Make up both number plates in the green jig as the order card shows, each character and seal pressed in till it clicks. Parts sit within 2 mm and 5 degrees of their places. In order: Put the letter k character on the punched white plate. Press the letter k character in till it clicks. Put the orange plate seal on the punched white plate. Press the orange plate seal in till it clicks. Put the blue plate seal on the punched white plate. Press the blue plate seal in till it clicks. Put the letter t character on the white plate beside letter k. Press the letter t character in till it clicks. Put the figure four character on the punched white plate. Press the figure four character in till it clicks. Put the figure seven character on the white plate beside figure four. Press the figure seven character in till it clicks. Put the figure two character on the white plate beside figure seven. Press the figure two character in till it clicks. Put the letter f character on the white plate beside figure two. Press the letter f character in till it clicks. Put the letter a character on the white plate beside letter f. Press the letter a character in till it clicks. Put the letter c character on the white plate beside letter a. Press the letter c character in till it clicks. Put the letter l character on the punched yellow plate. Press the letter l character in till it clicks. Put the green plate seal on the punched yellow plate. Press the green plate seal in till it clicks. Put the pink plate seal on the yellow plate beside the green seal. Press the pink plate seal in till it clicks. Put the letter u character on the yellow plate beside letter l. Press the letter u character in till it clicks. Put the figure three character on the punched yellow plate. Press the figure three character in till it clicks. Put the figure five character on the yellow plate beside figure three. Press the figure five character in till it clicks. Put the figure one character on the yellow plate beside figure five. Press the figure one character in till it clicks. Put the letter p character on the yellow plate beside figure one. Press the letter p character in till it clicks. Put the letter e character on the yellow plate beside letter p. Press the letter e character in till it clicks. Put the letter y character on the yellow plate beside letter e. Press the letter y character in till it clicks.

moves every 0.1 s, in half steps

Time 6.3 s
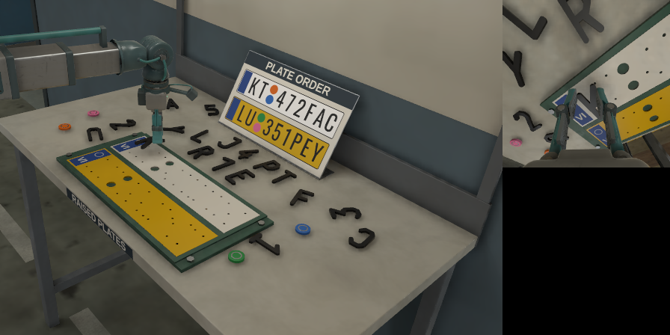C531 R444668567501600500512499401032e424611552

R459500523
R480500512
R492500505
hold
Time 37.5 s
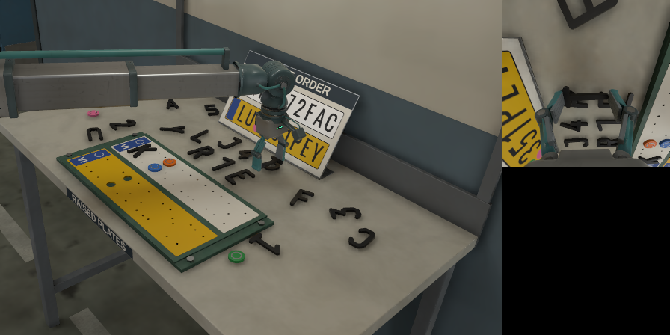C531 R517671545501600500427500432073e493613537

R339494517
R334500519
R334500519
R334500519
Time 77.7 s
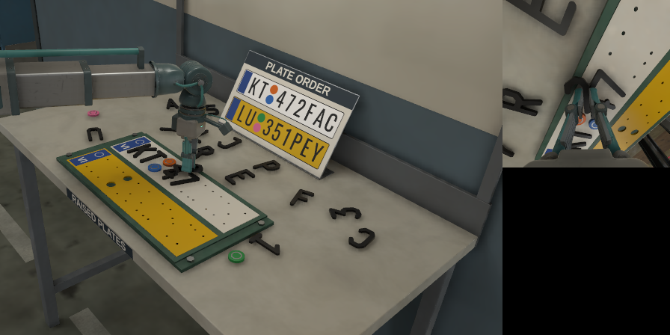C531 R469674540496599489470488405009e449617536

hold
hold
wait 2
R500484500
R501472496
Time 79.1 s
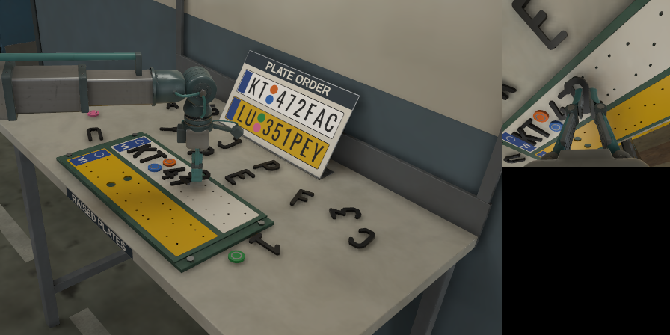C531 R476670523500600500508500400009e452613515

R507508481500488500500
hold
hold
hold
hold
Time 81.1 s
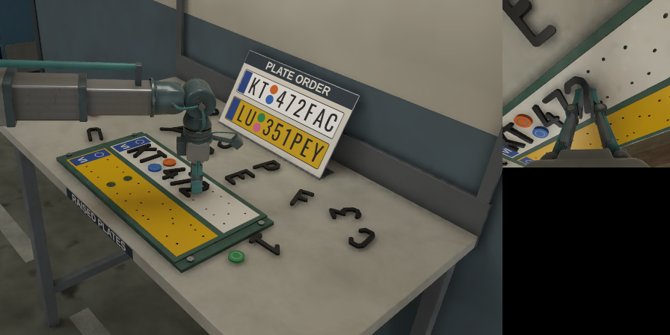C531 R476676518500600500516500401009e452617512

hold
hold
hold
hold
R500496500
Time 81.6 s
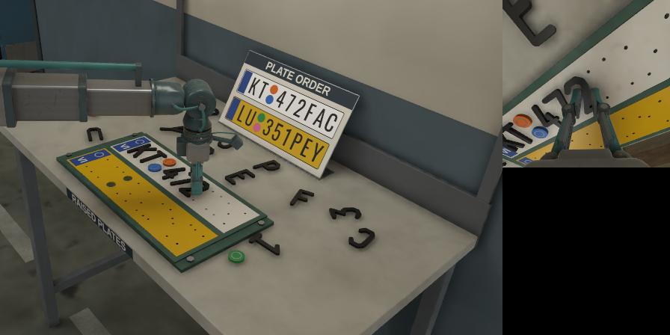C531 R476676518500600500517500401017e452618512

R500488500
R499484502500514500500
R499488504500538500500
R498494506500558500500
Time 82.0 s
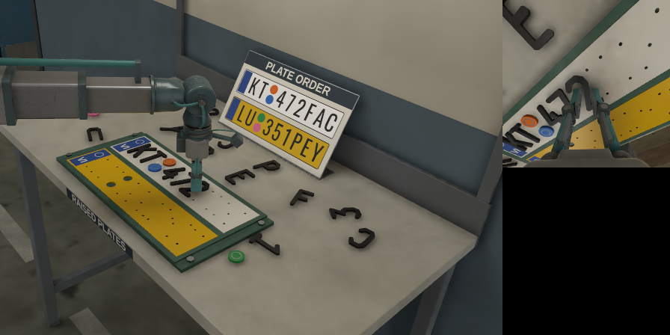C531 R476674518500600500509500400017e452616512

R495498507500568500500
R496500505500560500529
R497500503500538500500
hold
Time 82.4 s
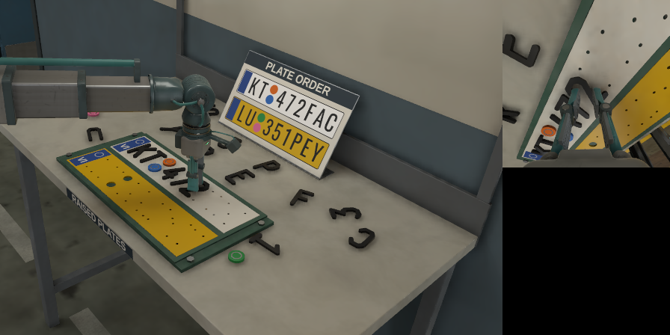C531 R475674519500600500474500404027e451616513

hold
hold
hold
R500504500
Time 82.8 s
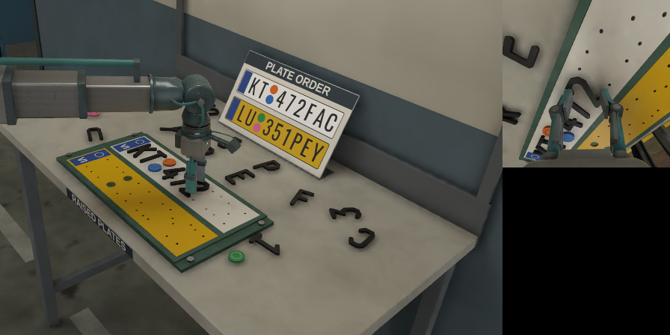C531 R475674519500600500473500404046e451616513

R500512500
R500522500
R502532501
R502534501
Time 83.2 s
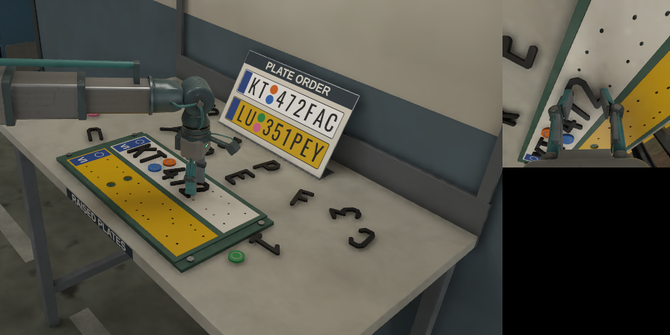C531 R475675519501600500473500404047e451617513

R502536501
hold
hold
R502510501499500502510
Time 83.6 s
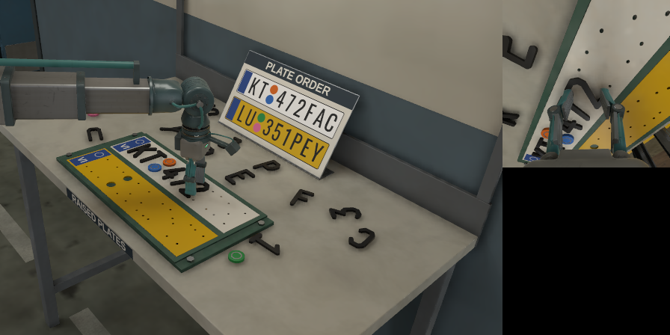C531 R475675519501600500473500404048e451617513

R504488501
R523478502500500500503
R547470501500502500533
R581472501500504500500
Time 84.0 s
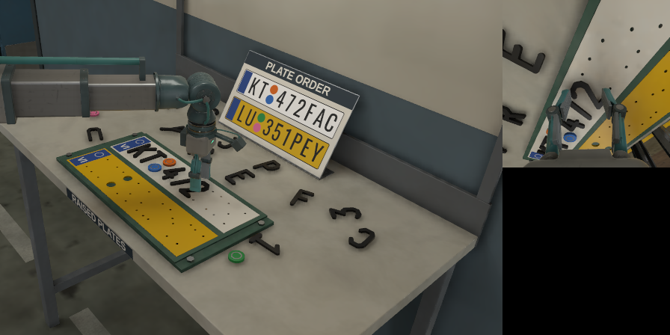C531 R478672519500600500473500404052e454615513

R611484502500506500500
R632492502500508500500
R641496501500508500500
R645498503500508500500
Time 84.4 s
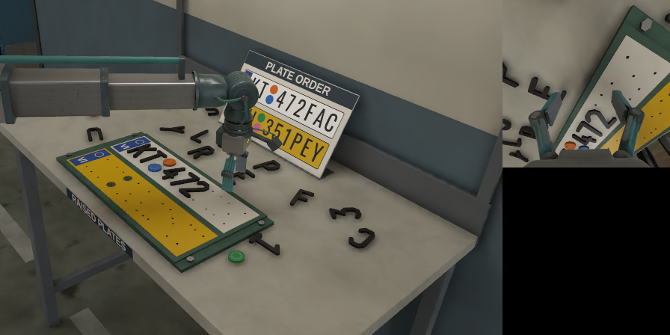C531 R502670520500600500468500405083e474613514

R647500503500508500500
R647500501501508498500
R645500503501508498500
R628506502501508498500
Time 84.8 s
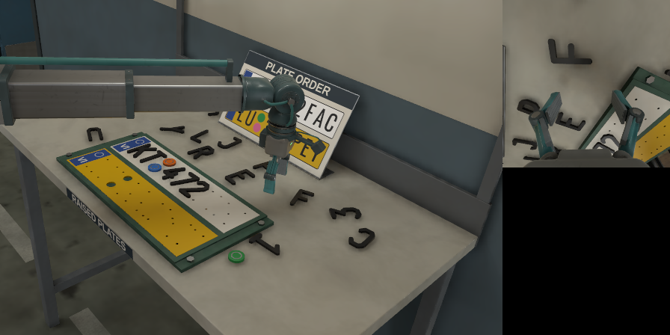C531 R527670520500600500464500407083e499613515

R606512503
R573514500500504500500
R547512501
R523508500
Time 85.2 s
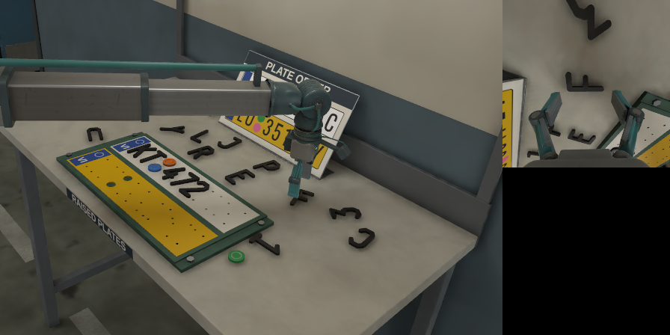C531 R539672520500600500462500408083e514614515

hold
hold
hold
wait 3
R500512500500504500500
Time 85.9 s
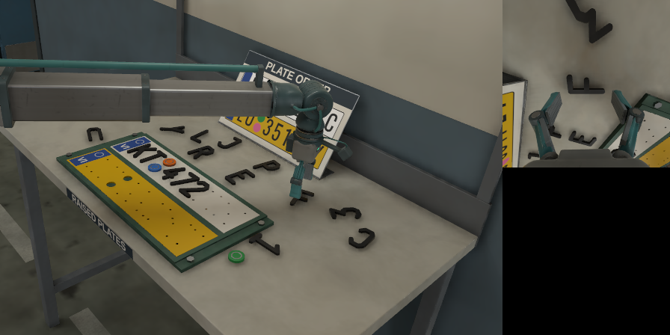C531 R540672520500600500462500408083e515615515

R498524499500506500500
R498534499
R498534499500504500500
R500530500
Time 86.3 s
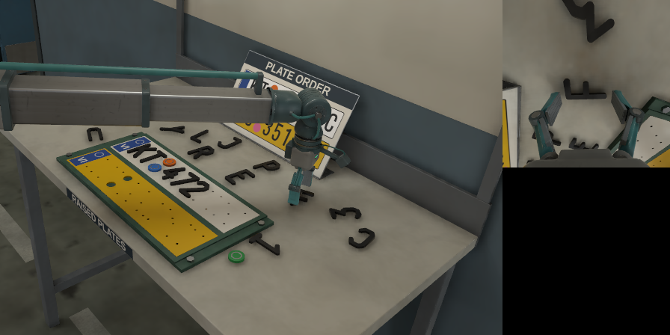C531 R539677520500600500459500409083e515619515

R500524500
hold
R500508500
hold
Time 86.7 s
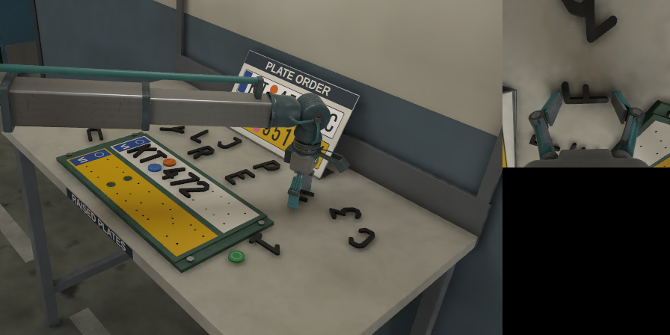C531 R539680520500600500458500409083e515622515

R500502500500500500460
R500500500500500500460
R500500500500500500460
R500500500500500500460
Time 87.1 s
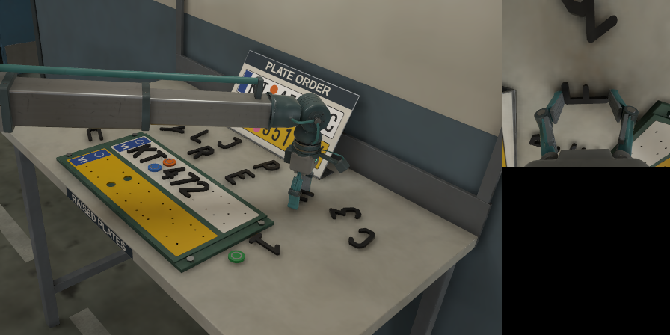C531 R539680520500600500458500409074e515622515

R500500500500500500460
R500500500500500500490
R500500500500500500490
R500500500500500500490
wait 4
R500478500
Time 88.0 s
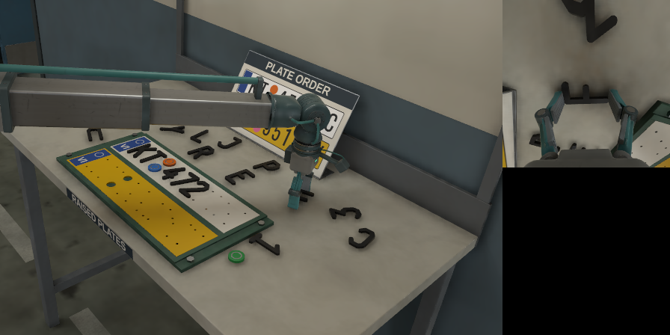C531 R539680520500600500458500409073e515622515

R496458500
R475448497500504500500
R447452492500510500500
R409466486500518500500
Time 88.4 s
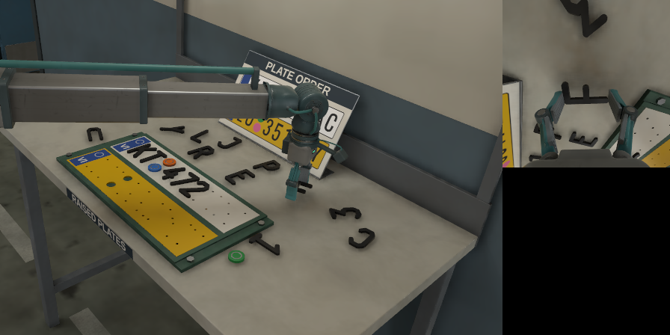C531 R536673520500600500457500410073e512615515

R378476483500524500500
R353486480500528500500
R342494477500530500500
R338500476500532500500
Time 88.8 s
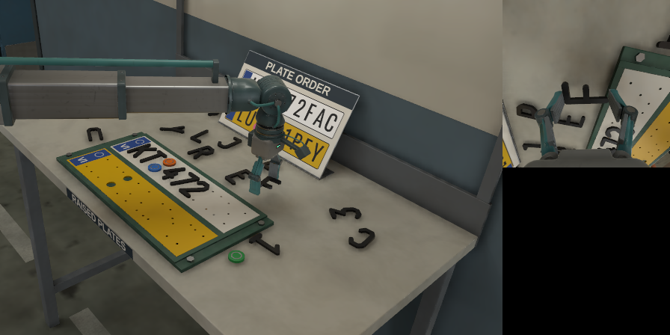C531 R513670517501600500443501418073e489613511

R340502476499532502500
R358508479499528502500
R382516484499522502500
R419520488500516500500
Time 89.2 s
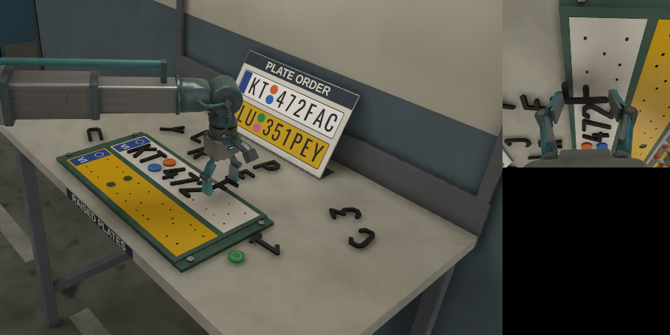C531 R488671513500600500430500428073e464614508

R449518493500510500500
R475512497
hold
hold
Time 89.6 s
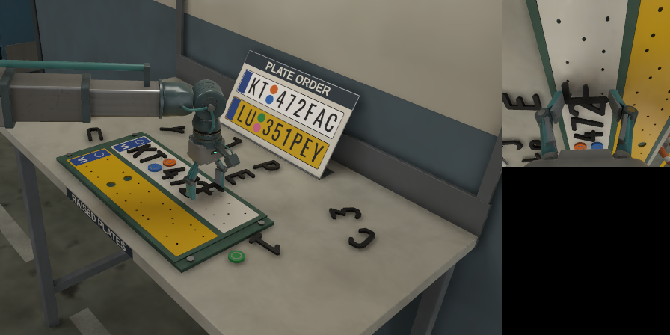C531 R482673512501600500427500432073e457616507

hold
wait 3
R500506500
R500512500
R500516500
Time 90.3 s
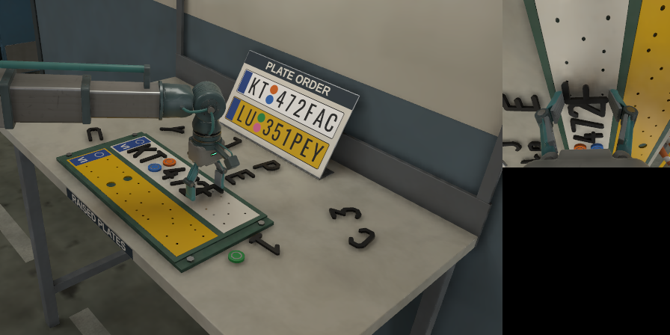C531 R482675512500600500427500432073e457616507

R500516500
R500514500
R500512500
R500510500
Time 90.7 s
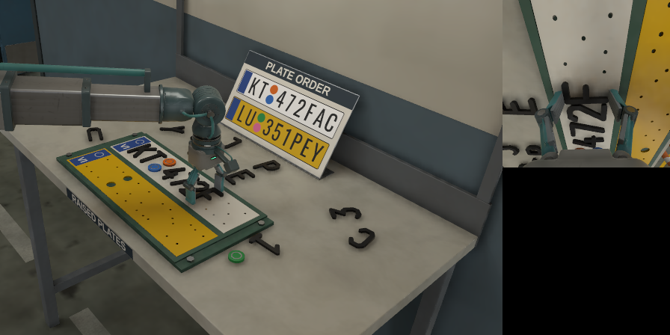C531 R482677512500600500427500432073e457619507

hold
R500502500
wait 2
R500502500500500500510
R500502500500500500508
hold
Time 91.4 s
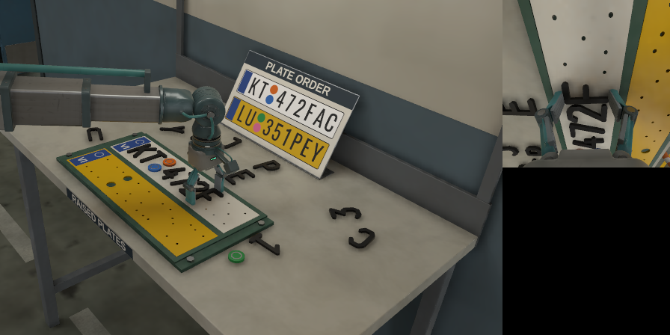C531 R482677512500600500427500432075e457619507

hold
hold
hold
R500494500
R500482500
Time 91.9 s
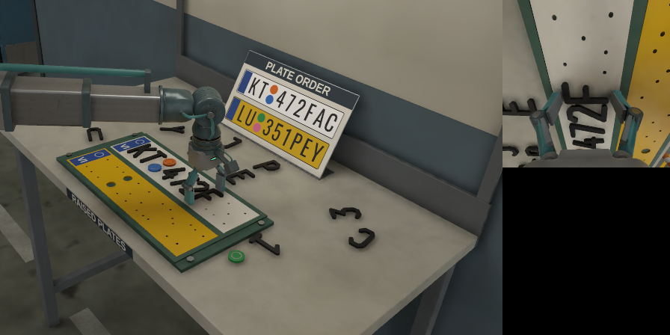C531 R482677512500600500427500432081e457619507

R503478497500518500500
R507482492500546500500
R511492489500556500479
R507498492500542500500
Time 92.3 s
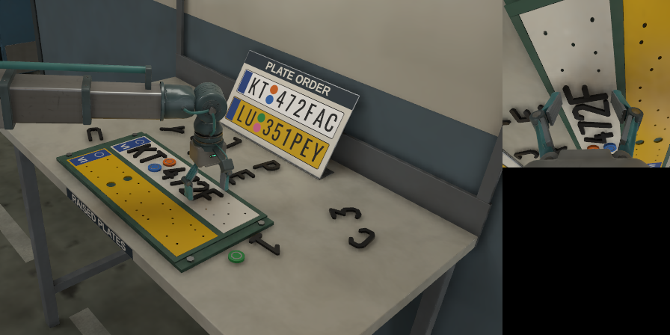C531 R483674511500600500415500447081e458617506

hold
hold
hold
hold
R500502500
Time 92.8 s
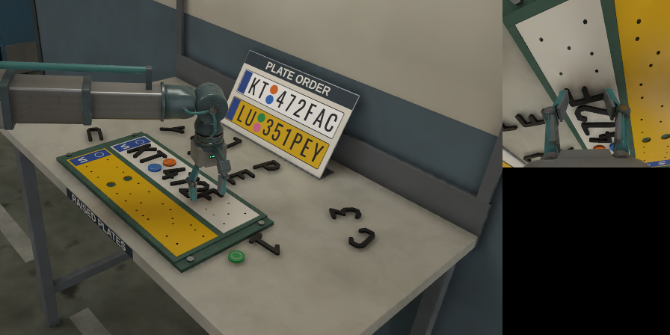C531 R483675511500600500411500455060e458617506

R500508500
R500520500
R500530500
R500536500
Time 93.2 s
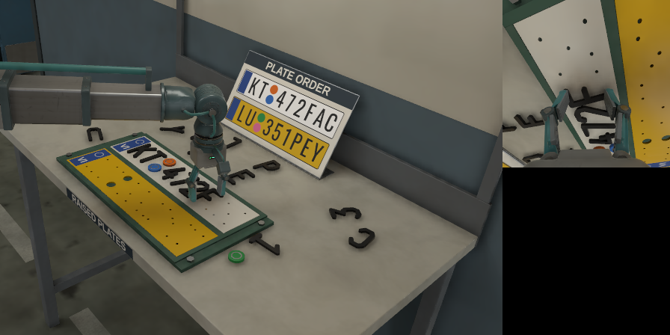C531 R483675511501600500411501454061e458618506

R502534501
hold
hold
R504508501
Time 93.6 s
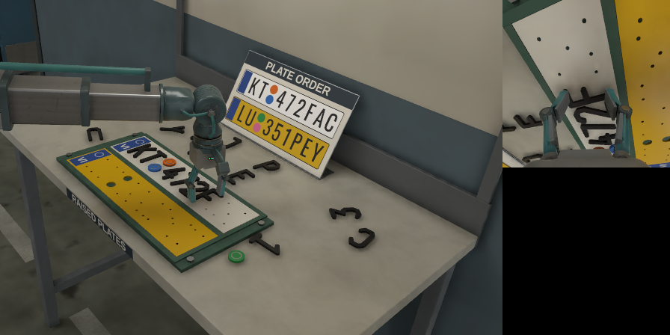C531 R483676511501600500411501454063e458618505

R502488505499500502510
R495476524499494502503
R485468550500488500524
R473470586500480500500
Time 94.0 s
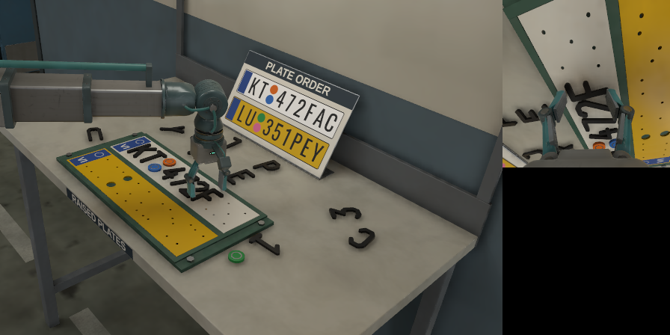C531 R482673514500600500412500452073e458615508

R466482615500474500500
R461492639500468500500
R454496652500464500500
R452498657500464500500
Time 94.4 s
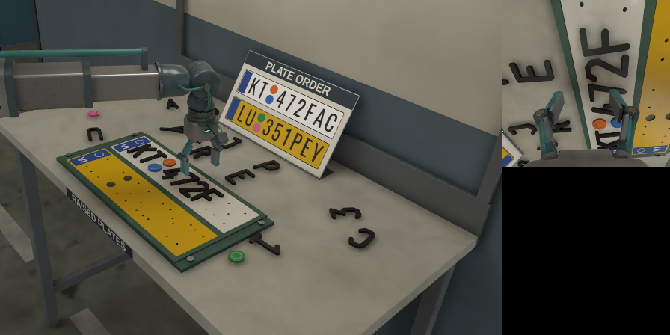C531 R477670532500600500420500440075e452613527

R454500658500464500500
R454500658502464501500
R454500658502462501500
R454500658502462501500
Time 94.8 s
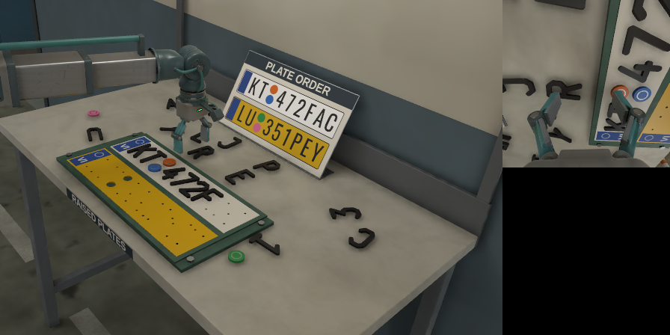C531 R468670563500600500437500422084e446613551

R454500658500464500500
R454500658500464500500
R452500657502464501500
R452500657502464501500
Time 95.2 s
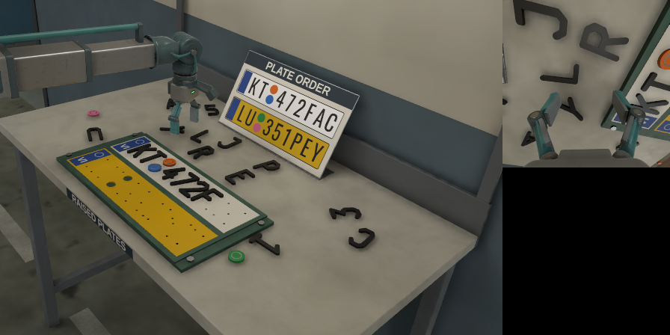C531 R461670586501600499453500412084e440613575

R452502657502464501500
R454502658500464500500
R454502658500462500500
R454500658500462500500
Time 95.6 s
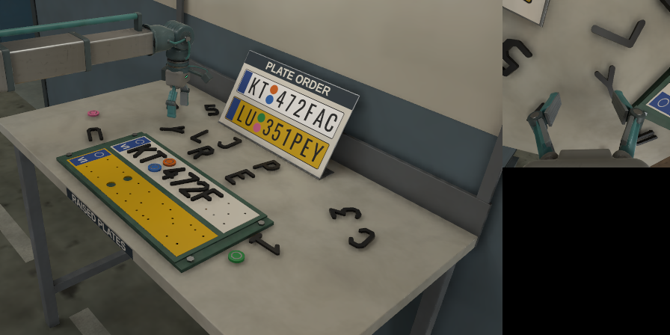C531 R452670616501600499476499403084e434613599

R453500654502464501500
R458506636502468501500
R467512614502474501500
R478514579502482501500
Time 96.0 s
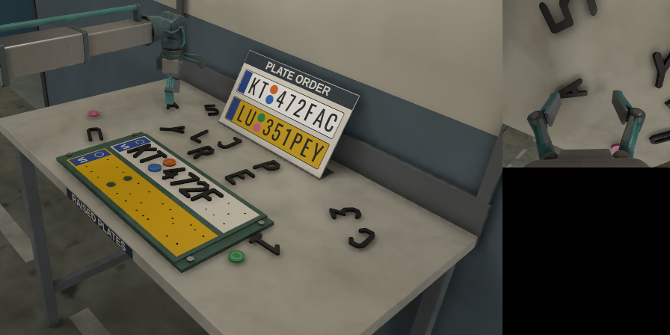C531 R445671640500600500495500400084e429614621

R485512550500488500500
R492508525
hold
hold
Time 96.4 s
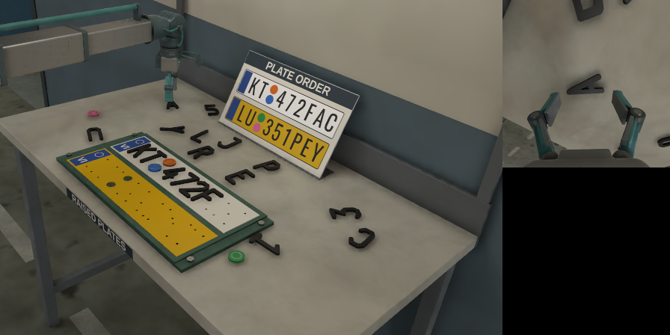C531 R443673647501600499500499400084e428615628

hold
hold
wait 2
R500512500
R501524503500498500500
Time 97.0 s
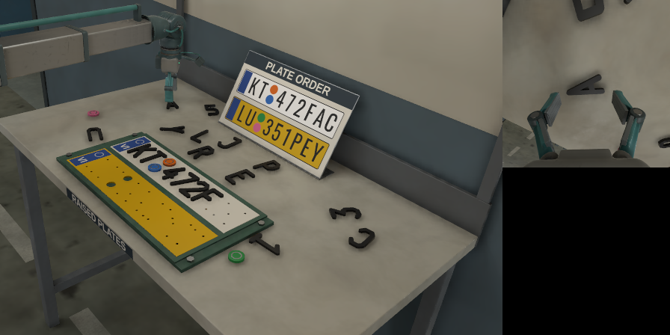C531 R444674647501600500500500400084e428615627

R501534503
R501534503
R500530500
R500524500
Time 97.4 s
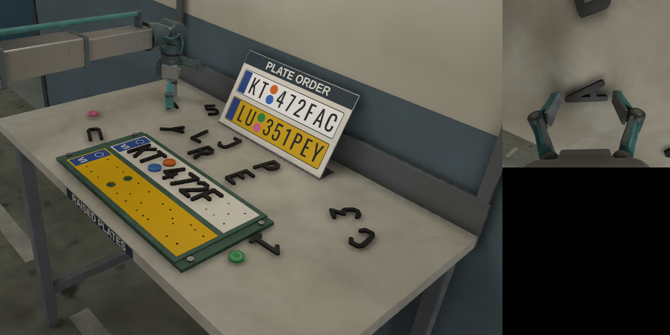C531 R444679647500600500501500400084e428620628

hold
hold
hold
R500500500500500500460
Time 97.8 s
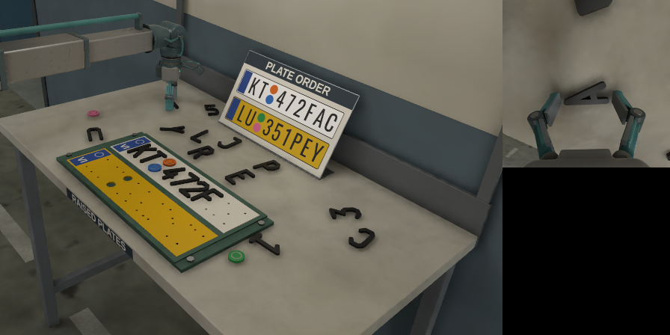C531 R444680647501600500501500400084e428622628

R500500500500500500460
R500500500500500500460
R500500500500500500460
R500500500500500500490
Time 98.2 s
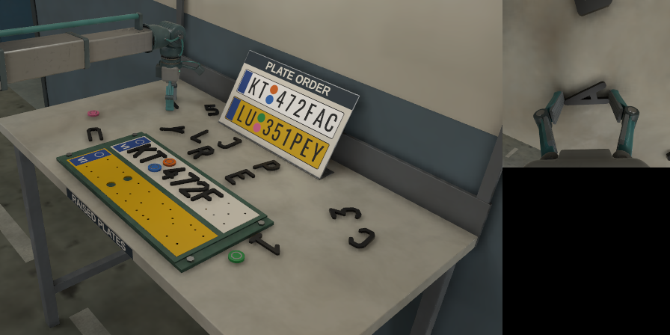C531 R444680647501600500501500400075e428622628

R500500500500500500490
R500502500500500500490
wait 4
R500480500
R501460496
R509446478502504501500
